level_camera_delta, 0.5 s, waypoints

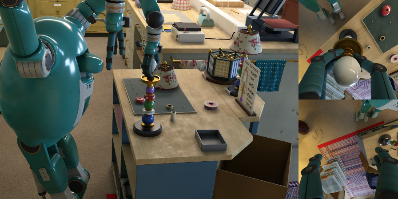R -89 402 1168, 0 100 0, 12 0 99, 126, tips 0 -75 146, 12 74 147, -12 74 147. L 43 604 1579, -1 100 0, 52 0 85, 20, tips 0 19 144, 12 -19 146, -12 -19 146. Base. Camera 1651, 2 42 91, 100 -6 0

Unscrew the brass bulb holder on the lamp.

R500500499 L499499499500458500485t500472485i500524489m500523491 B500500500
